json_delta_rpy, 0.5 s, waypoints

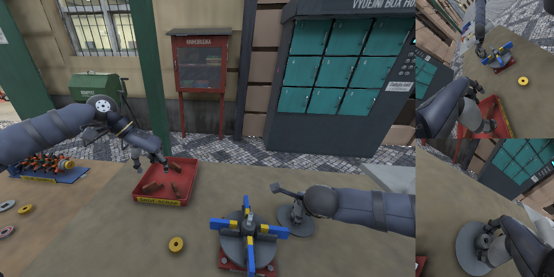R 575 -136 839, 0 -1 -100, 98 -18 0, 31, tips 15 24 124, 23 71 125, 6 70 124, -10 40 63, -21 40 56. L 451 330 1011, 0 0 -100, -34 94 -1, 44, tips 15 -6 124, 15 -87 125, 6 -43 74, -10 -40 66, -21 -39 60. Base. Camera 135 31 1343, 82 30 -48, 34 -94 0

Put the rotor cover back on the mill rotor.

{"right": {"position": {"x": 0.3, "y": 0.2, "z": 22.3}, "rotation": {"roll": 0.0, "pitch": 0.0, "yaw": -0.1}, "grip": 0.15, "thumb": {"thumb_x": 4.5, "thumb_y": 38.7, "thumb_z": -15.8}, "index": {"index_x": -2.1, "index_y": -23.0, "index_z": -6.8}, "middle": {"middle_x": -0.9, "middle_y": -19.9, "middle_z": -6.9}, "ring": {"ring_x": 0.1, "ring_y": 0.9, "ring_z": -5.5}, "little": {"little_x": -0.2, "little_y": 1.0, "little_z": -3.9}}, "left": {"position": {"x": 0.2, "y": 0.2, "z": 0.0}, "thumb": {"thumb_x": 0.1, "thumb_y": 0.4, "thumb_z": 0.0}, "index": {"index_x": -0.3, "index_y": -0.4, "index_z": 0.0}, "middle": {"middle_x": 0.0, "middle_y": 0.1, "middle_z": -0.1}, "ring": {"ring_x": 0.0, "ring_y": -0.1, "ring_z": -0.2}, "little": {"little_x": 0.4, "little_y": -0.1, "little_z": -0.6}}, "base": {"forward": 0.1, "left": 0.0, "turn_left": 0.0}}
